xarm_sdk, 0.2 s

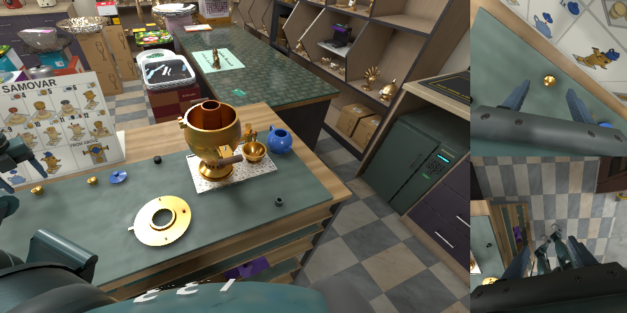R 335 -288 311, -1 0 -100, -57 -82 0, 72. L 230 727 72, -1 1 -100, 94 -35 -1, 69. Base. Head 23 44. Camera 105 32 544, 66 28 -70, 39 -92 0
right.set_servo_cartesian([335.5, -288.3, 311.4, 179.8, 0.3, -34.5])
right.set_gripper_position(555)
left.set_servo_cartesian([229.8, 726.7, 71.7, -179.5, -0.4, 69.3])
left.set_gripper_position(532)
base.move(0.0, 0.0, 0.0)
head.move(23.2, 44.0)

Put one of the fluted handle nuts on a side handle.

right.set_servo_cartesian([335.4, -288.3, 311.4, 179.8, 0.3, -34.5])
left.set_servo_cartesian([231.6, 727.5, 57.7, -179.5, -0.4, 69.2])
left.set_gripper_position(293)
base.move(-0.1, 0.1, 0.0)
